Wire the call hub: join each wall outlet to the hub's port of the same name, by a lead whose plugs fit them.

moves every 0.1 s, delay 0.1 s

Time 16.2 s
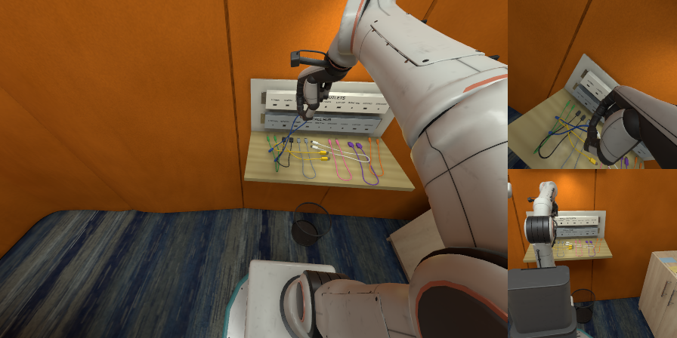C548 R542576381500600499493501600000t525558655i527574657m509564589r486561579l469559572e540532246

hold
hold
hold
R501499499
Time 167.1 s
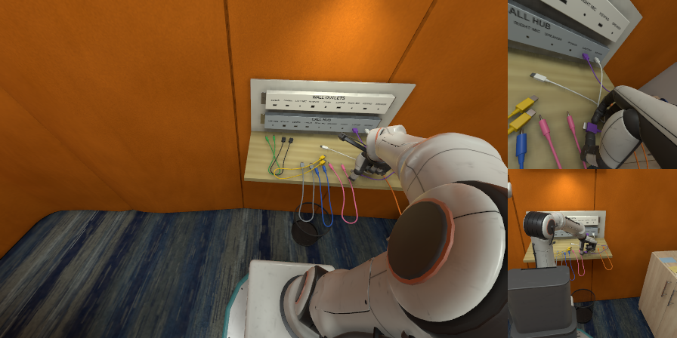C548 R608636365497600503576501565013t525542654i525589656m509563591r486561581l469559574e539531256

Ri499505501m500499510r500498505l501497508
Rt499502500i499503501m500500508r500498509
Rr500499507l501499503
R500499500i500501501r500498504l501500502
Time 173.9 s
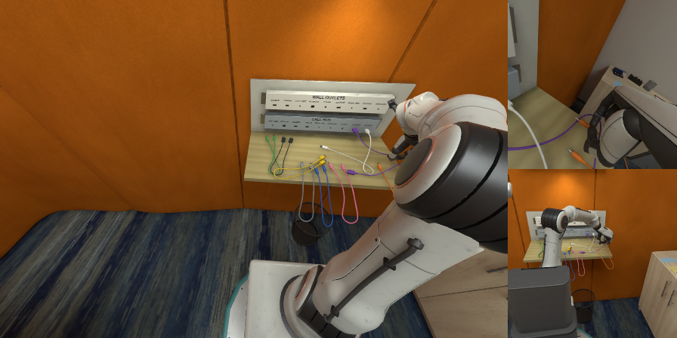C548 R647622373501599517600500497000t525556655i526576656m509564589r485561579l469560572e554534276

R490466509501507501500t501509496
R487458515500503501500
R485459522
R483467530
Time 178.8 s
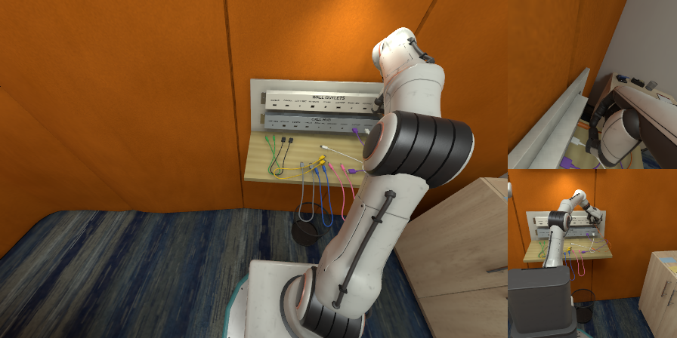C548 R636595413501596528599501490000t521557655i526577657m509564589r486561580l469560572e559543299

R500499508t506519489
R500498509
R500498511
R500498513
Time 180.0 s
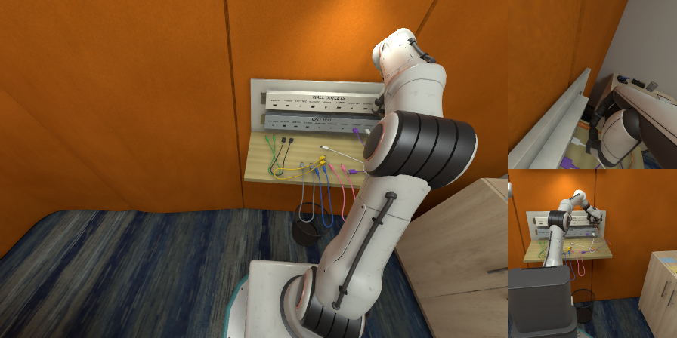C548 R636595413502596528600501491000t521556655i526578657m509564589r486561580l469560572e558542298

R499495496t502493500i499507500m500499507r500500504l500499502
R499490494i499506499m500499508r500497508l501497507
R499486492t502496500m500500508r500498505l501498504
R498486489m500500504r500497508l501498507
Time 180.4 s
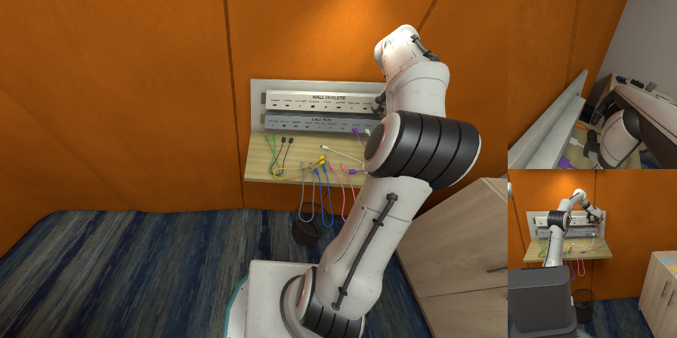C548 R636592411502596528600501491004t523549655i525585657m509563596r486559586l469557577e558542297

R494492482498500500500t501500500m500500503r500497505l501499506
R488499474497500499500i500499500m500500503r500498505l501499505
R481504468495499498500m500500503r500500503
R475508465494499498500m500500503l500500501
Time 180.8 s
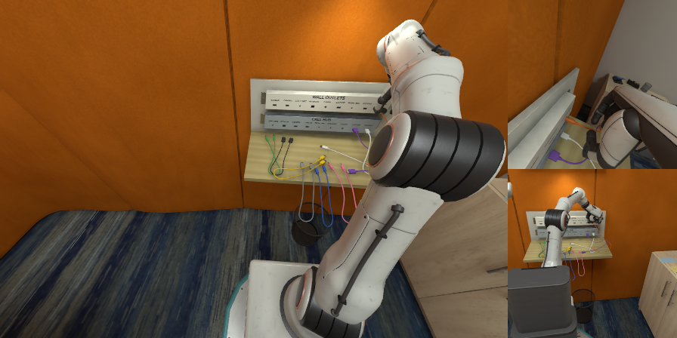C548 R632590402503597525600499491004t524549655i525585657m509563600r486556593l470556584e555539291

R470516470493498499500m500500503
R466523477493497500500m500500503
R464527481494497500500
R464527483494497500500m500499502
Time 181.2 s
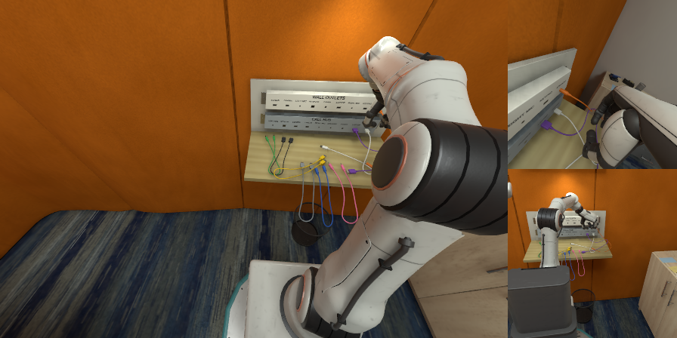C548 R619598390504599517600497495004t524549655i525585657m509562604r486557594l469556584e548534279

R464527484494497501500
R468525486495498501500
R474521488496498501500
R481514491496498501500
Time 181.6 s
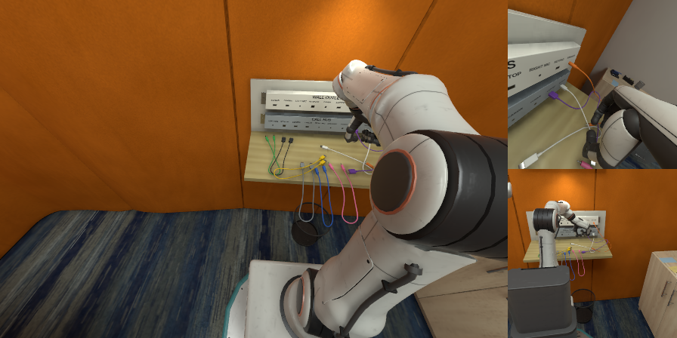C548 R605608384504599510600496498003t524549655i525585657m509561605r486557594l469556584e544532273

R490507495
R497502498
hold
R500499499500500501500
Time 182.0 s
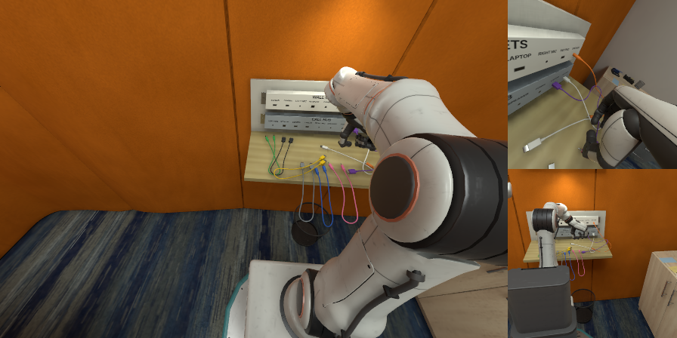C548 R600612382503600507600497500003t524549655i525585657m509561605r486557594l469556584e544532271

hold
R502500499
R508502493500498500500
R516504485499495500500
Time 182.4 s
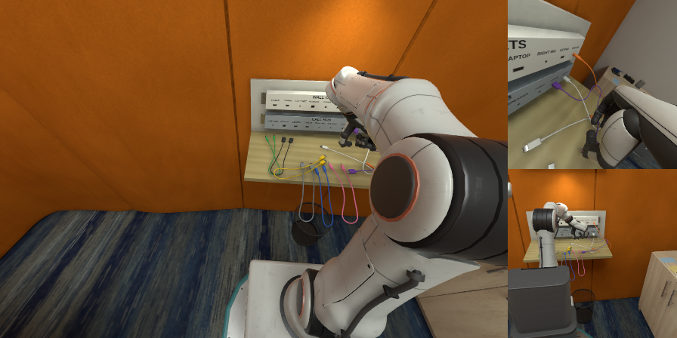C548 R601613381503600507600497501003t524549655i525585657m509561605r486557594l469556584e544532271

R524506478499494500500
R528508475499492500500
R531508472499491500500
R531508472499492499500
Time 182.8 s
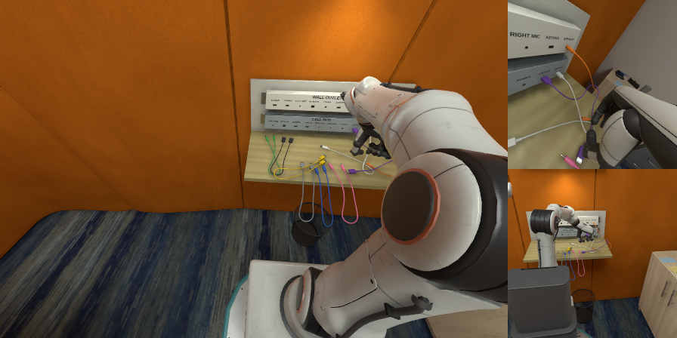C548 R609615373502600506599498510003t524549655i525585657m509561605r486557594l469556584e543531265

R530508473500493499500
R527507475499493499500
R522506480499494499500
R515504486500496499500
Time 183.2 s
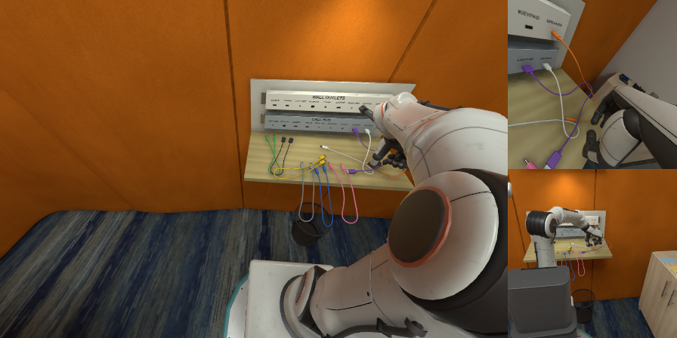C548 R624619361501600504597498523003t524549655i525585657m509561605r486557594l469556584e541531258

R508502492500498499500
hold
hold
hold
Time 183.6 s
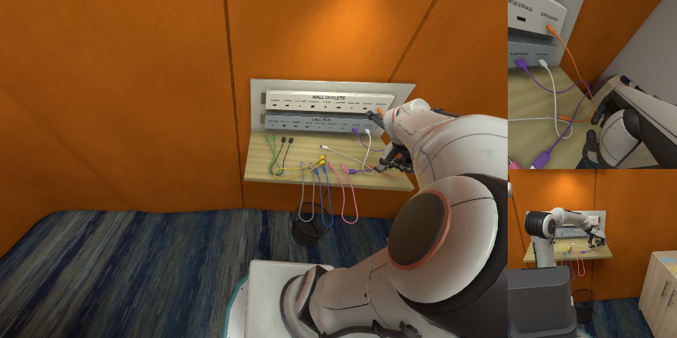C548 R627620358502600505596497526003t524549655i525585657m509561605r486557594l469556584e540531257

hold
hold
R500500500
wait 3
R505503501500493500500
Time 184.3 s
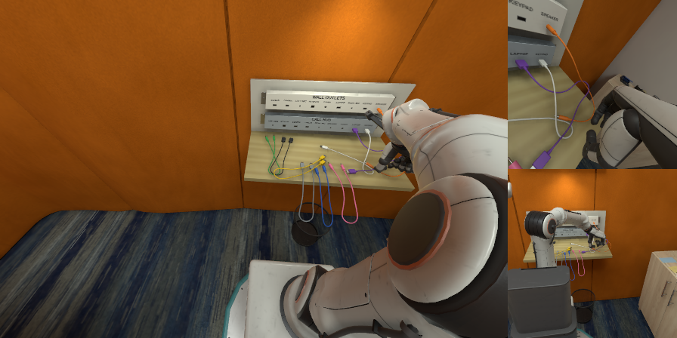C548 R627620358502600504597497526003t524549655i525585657m509561605r486557594l469556584e540531257

R509507503500487501500
R512509503500485501500
R512509503500484500500
R512509502501484500500
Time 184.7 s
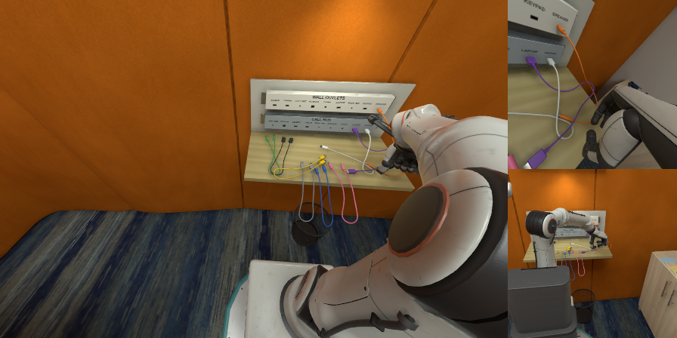C548 R630623359500600504591498540003t524549655i525585657m509561605r486557594l469556584e541531259

R511508502501485500500
R511507502501485500500
R511507502501486499500
R508504501501491499500
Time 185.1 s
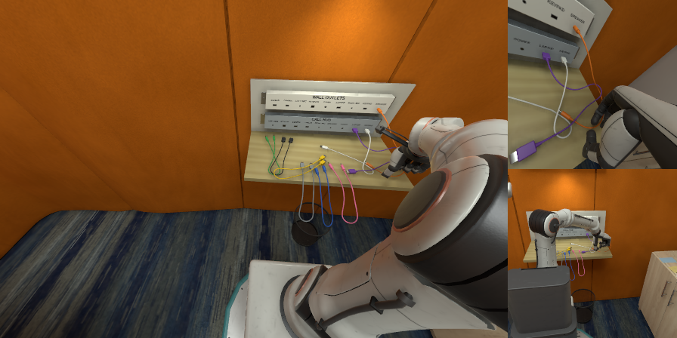C548 R635627361499600504579498561003t524549655i525585657m509561605r486557594l469556584e544531262

hold
hold
hold
R502507502
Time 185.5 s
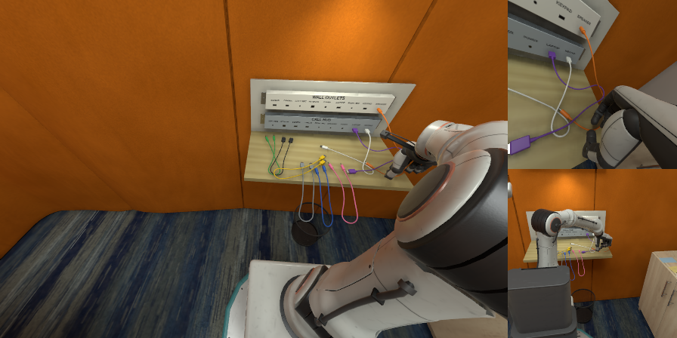C548 R637628361499600505574497567003t524549655i525585657m509561605r486557594l469556584e546531263

R504515504
R503517503
R502513502
R501510500
